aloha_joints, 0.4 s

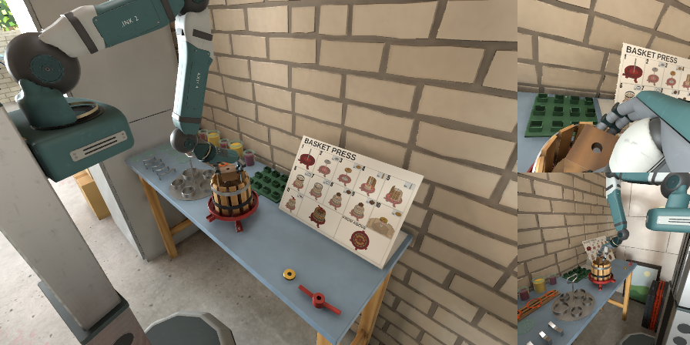R joints 15 67 134 -64 35, 434 -68 1021, 26 28 -92, 74 -67 0, 50, tips 15 12 124, 24 77 125, 7 78 125. Torso joints 968. Base. Camera -130 -664 1535, 65 53 -55, 59 -80 -7
[0.265, 1.166, 2.343, -1.115, 0.608, 0.52, 0.015, 0.012, 0.124, 0.024, 0.077, 0.125, 0.007, 0.078, 0.125, 0.968, 0.000, 0.000, 0.000]

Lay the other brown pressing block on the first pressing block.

[0.236, 1.113, 2.301, -0.930, 0.197, 0.37, 0.016, 0.019, 0.124, 0.023, 0.075, 0.124, 0.007, 0.075, 0.125, 0.968, 0.000, 0.000, 0.000]
